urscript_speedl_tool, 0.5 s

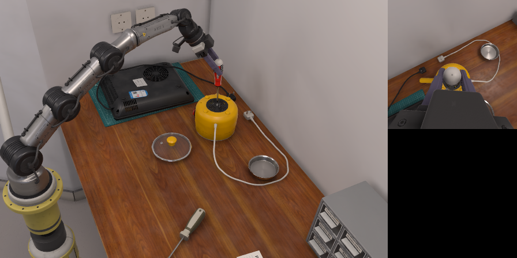R 121 892 1266, 59 81 -1, -13 8 -99, 33. Camera 1934, 2 69 73, 100 -3 0

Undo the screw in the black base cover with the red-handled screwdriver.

speedl(in_tool([-0.007, 0.002, 0.010, -0.12, 0.00, 0.19]), a=5)
rq_move(255)
